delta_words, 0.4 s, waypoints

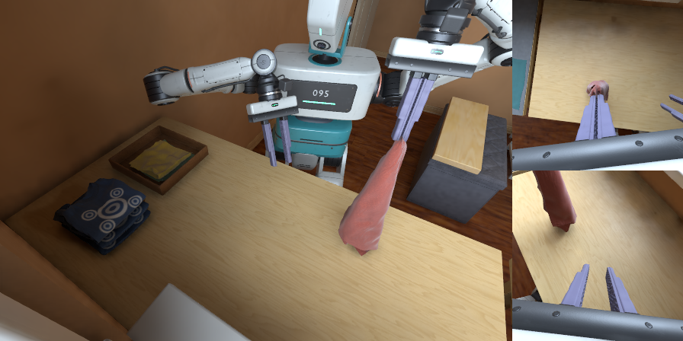R 69 502 541, 18 85 -50, -94 0 -34, 34. L 286 318 418, -8 96 -26, -96 -1 29, 2. Base. Camera 690, 0 71 70, 100 0 0

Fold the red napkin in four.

R right 6 down 3 away 2 tipaway 2 cw 4 L right 12 down 24 away 11 tipaway 2 tipright 1 open 2 B500500500
